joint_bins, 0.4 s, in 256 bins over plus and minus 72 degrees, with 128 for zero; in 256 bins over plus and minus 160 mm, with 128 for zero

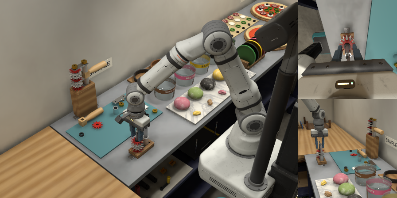R joints -43 22 115 1 43 -49, 401 315 104, -1 0 -100, 100 2 -1, 31. Torso joints 524. Base. Camera -379 1094 1190, 53 -58 -63, -74 -68 0

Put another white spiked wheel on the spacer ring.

137 121 121 128 142 123 144 128 128 128 128
